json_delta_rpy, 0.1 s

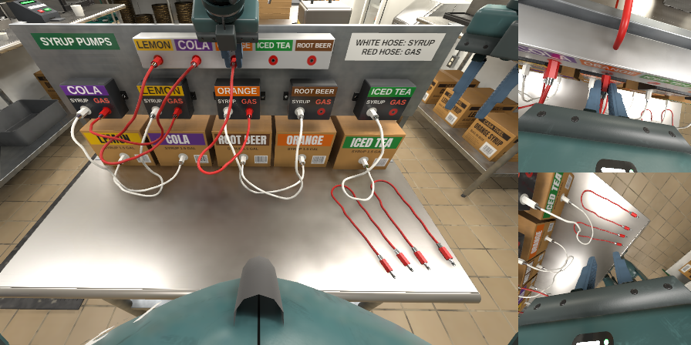R 418 -333 355, 0 -1 -100, -70 -71 1, 30. L 613 57 359, 54 0 -84, -1 -100 -1, 14. Base. Head 0 46. Camera 107 0 520, 70 0 -71, 0 -100 0

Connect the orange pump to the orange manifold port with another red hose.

{"right": {"position": {"x": 0.0, "y": 0.3, "z": 0.1}}, "left": {"position": {"x": 2.8, "y": 0.0, "z": 0.1}, "rotation": {"roll": -0.3, "pitch": -0.2, "yaw": 0.0}, "grip": 0.00}}
